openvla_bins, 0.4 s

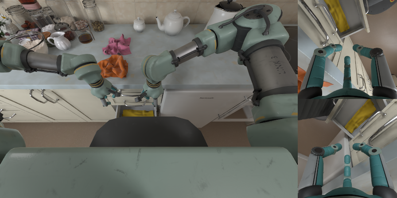R 20 -2 583, 0 44 90, -23 -88 42, 32, tips 0 -25 146, 21 12 147, -21 12 147. L -212 -3 583, 0 43 90, 7 90 -43, 33, tips 0 24 147, 21 -12 147, -21 -12 147. Base. Head 0 60. Camera 1384, 0 -50 -87

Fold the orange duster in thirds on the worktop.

135 89 90 122 113 101 59 128 128 128 128 128 128 128 128 128 130 80 91 122 123 117 59 128 128 128 128 128 128 128 128 128 128 128 128 128 128
